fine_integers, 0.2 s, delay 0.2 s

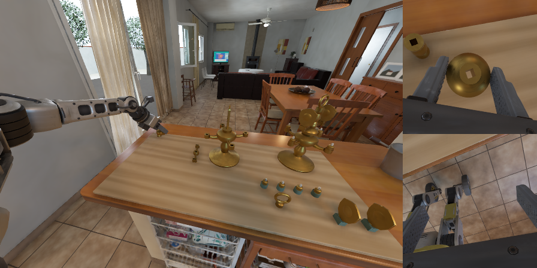R 340 -300 217, 0 0 -100, 0 -100 0, 110. L 605 425 97, 59 -17 -79, -29 -96 0, 52. Base. Head 20 31. Camera 124 31 428, 80 30 -52, 35 -94 0
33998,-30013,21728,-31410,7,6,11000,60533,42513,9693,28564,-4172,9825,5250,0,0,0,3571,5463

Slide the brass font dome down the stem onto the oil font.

33986,-30017,21733,-31407,6,0,11000,61601,34428,15260,28821,-3495,9916,4245,-1,1,0,3566,5462
